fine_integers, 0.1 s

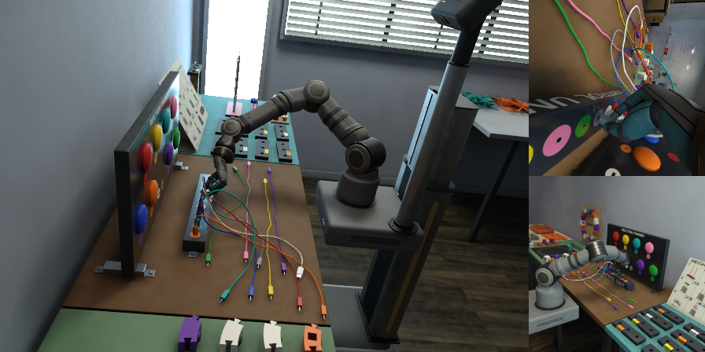R 562 119 66, 65 32 -69, -50 86 -8, 0, tips 14 31 104, 13 49 105, 6 37 53. Base. Camera 474 1201 734, -7 -88 -48, -99 2 12
56157,11907,6622,-6517,22478,1703,0,1359,3068,10371,1332,4881,10486,593,3750,5313,0,0,0

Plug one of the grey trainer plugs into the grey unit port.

56383,11753,5980,-6514,22516,1626,0,1738,5692,9029,1881,2174,8990,588,3778,5373,10,-2,0
